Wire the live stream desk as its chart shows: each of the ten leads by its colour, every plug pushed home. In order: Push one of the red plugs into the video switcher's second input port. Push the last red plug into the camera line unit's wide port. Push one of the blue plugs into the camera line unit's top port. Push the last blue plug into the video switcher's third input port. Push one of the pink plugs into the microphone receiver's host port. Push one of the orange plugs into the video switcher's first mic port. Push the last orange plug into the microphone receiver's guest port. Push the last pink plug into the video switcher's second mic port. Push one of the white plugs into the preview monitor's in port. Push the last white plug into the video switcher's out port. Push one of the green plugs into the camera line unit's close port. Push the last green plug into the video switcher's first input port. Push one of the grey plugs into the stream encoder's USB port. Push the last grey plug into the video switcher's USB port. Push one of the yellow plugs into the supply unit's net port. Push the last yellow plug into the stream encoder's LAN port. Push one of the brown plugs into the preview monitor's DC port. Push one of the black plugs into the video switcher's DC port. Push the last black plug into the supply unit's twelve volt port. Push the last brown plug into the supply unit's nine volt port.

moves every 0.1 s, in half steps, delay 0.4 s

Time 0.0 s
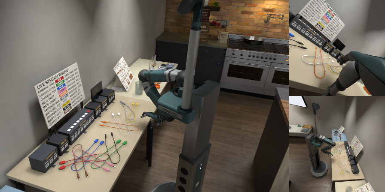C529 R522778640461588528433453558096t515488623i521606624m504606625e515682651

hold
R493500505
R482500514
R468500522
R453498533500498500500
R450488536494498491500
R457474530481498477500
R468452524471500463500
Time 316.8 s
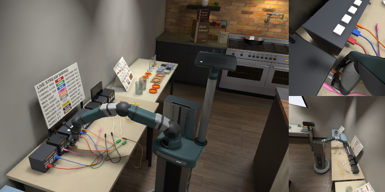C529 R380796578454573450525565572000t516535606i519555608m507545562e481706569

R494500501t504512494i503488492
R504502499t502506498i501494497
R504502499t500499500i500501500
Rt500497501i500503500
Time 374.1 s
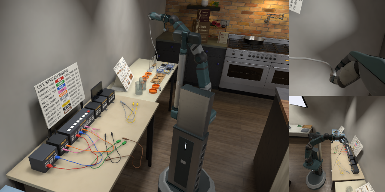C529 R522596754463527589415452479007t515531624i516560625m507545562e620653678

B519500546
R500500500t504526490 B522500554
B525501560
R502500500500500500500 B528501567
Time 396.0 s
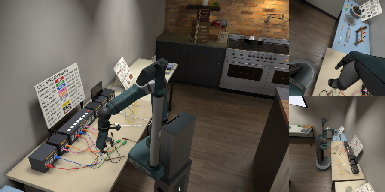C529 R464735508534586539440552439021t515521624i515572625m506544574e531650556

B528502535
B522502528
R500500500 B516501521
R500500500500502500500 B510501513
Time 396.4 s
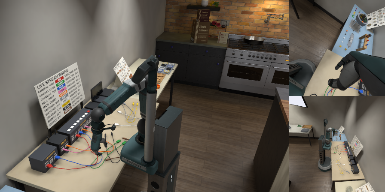C529 R456735505527586544452552429021t515521624i515572625m506544574e514650564

hold
R500500502
hold
hold
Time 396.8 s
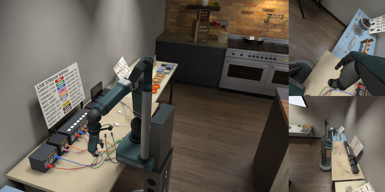C529 R452735503523586547459552425021t515521624i515572625m506544574e505650567

hold
hold
hold
hold
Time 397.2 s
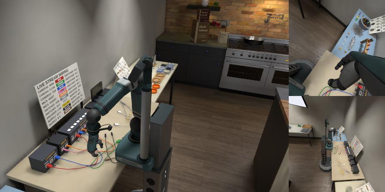C529 R452735503523586546458552425021t515521624i515572625m506544574e504650567

hold
R478506514500512500500 B500500500
R453514529500528498500
R424522549500544498500
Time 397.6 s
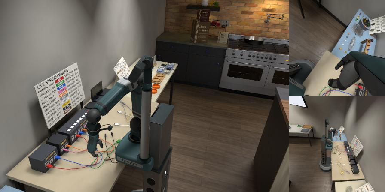C529 R452735503523586547459552425021t515521624i515572625m506544574e504650567

R402526563500556498500
R392530573498560498500
R393532581498560498500
R408532596498560498500
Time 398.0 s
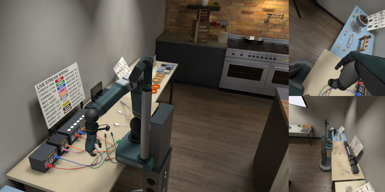C529 R448736506528585544452552430021t515521624i515572625m506544574e503650566

R425532612498562498500
R439532621498562500500
R446532626498562500500
R455530630498562500500
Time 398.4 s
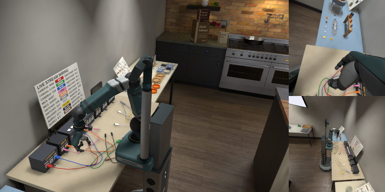C529 R427743519545585528427553456021t515521624i515572625m506544574e494651563

R465530631498560498500
R478532634498560500500
R491532636498560500500
R501530636498560500500
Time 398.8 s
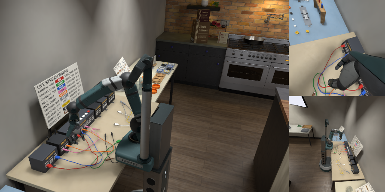C529 R413749543554584503416554493021t515521624i515572625m506544574e488652565

R505530637498560502500
R513532636499560504500
R523530634499560504500
R533528632501560506500
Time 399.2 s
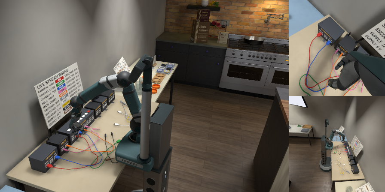C529 R408756570550584478422555530021t515521624i515572625m506544574e483653571

R541530631501560508500
R546530628501558508500
R550530627501558508500
R558528624504558511500
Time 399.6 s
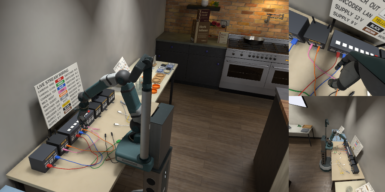C529 R410763597534584458442554561021t515521624i515572625m506544574e481654579

R565528620509556515500
R573526617511554516500
R576526614511556516500
R578528612513554516500
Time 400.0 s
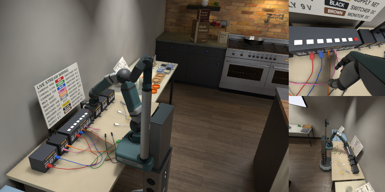C529 R418769623509585448472552581021t515521624i515572625m506544574e482655587

R580528611516552519500
R585526606525552524500
R592524601534550528500
R595524596545548532500
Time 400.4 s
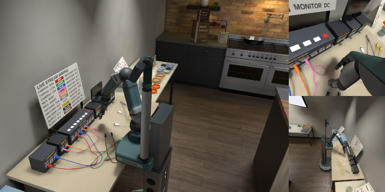C529 R430775648479587456503545589021t515521624i515572625m506544574e485656594

R597526594549546534500
R597526594551544533500
R593528593553540533500
R585532586550536529500
